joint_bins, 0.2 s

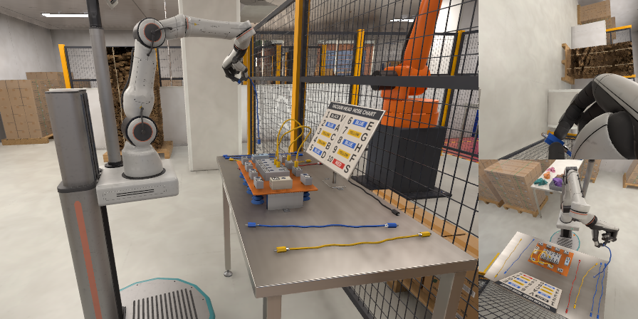R joints -12 6 85 -103 -89 72, 583 300 1344, 54 37 -76, -57 82 0, 0, tips 25 52 155, 26 79 157, 9 64 89, -14 61 79, -32 59 72. Torso joints 588. Base. Camera 87 -1170 1368, 30 91 -28, 95 -32 -1

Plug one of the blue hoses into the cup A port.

118 137 140 122 159 110 0 128 128 128 128 128 128 128 128 128 128 128 128 128 128 128 128 128 128 128
